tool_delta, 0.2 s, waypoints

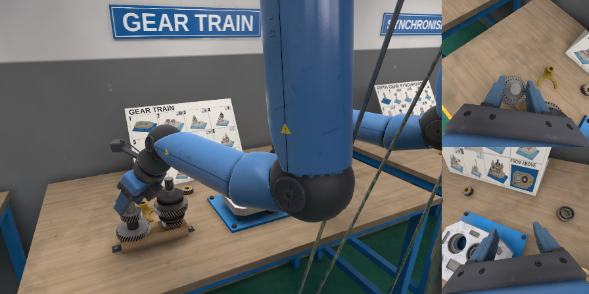R 158 385 892, -49 78 38, 59 -2 81, 72. L -230 371 609, -52 80 30, 50 0 86, 44. Base. Camera 493, 0 35 94, 100 1 0

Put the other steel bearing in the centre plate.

R506598530486502516500 L498500503500501500456 B500501501
